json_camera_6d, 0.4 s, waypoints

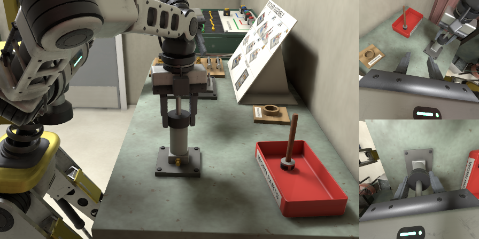R -2 2 783, 0 89 45, 99 -6 12, 49. L 35 -175 915, 30 89 -35, -92 18 -35, 44. Base. Camera 466, 0 -89 -45
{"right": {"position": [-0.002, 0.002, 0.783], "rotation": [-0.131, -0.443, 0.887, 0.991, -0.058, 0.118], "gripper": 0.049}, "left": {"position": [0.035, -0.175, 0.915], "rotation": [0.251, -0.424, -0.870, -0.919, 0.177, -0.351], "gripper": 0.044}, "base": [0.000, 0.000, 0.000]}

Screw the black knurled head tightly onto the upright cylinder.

{"right": {"position": [-0.003, 0.002, 0.783], "rotation": [0.034, -0.446, 0.894, 0.999, 0.016, -0.030], "gripper": 0.060}, "left": {"position": [0.035, -0.174, 0.915], "rotation": [0.251, -0.423, -0.870, -0.919, 0.177, -0.351], "gripper": 0.044}, "base": [0.000, 0.000, 0.000]}
